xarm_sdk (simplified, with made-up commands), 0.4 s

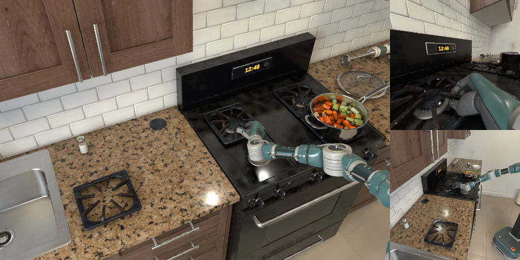R 610 -678 14, 56 -51 -65, -36 -86 36, 0, tips 15 41 124, 23 55 124, 5 42 120, -10 44 56, -22 42 51. Base. Camera 441 529 1166, 23 -68 -70, -94 -33 0
arm.set_servo_cartesian([610.5, -677.7, 13.5, 151.1, -41.6, -2.3])
arm.set_gripper_position(0)
arm.move_thumb(15.2, 40.9, 123.9)
arm.move_index(22.9, 54.7, 124.3)
arm.move_middle(5.2, 41.6, 119.8)
arm.move_ring(-10.2, 44.2, 55.9)
arm.move_little(-21.7, 41.5, 51.0)
base.move(0.0, 0.0, 0.0)

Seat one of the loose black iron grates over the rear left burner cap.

arm.set_servo_cartesian([610.4, -676.7, 15.5, 149.8, -43.1, -1.4])
arm.move_thumb(11.4, 80.0, 99.8)
arm.move_index(21.5, 44.9, 120.8)
arm.move_middle(4.3, 32.7, 111.9)
arm.move_ring(-10.1, 43.8, 56.0)
arm.move_little(-21.0, 41.1, 51.9)
base.move(-0.1, 0.0, 0.0)
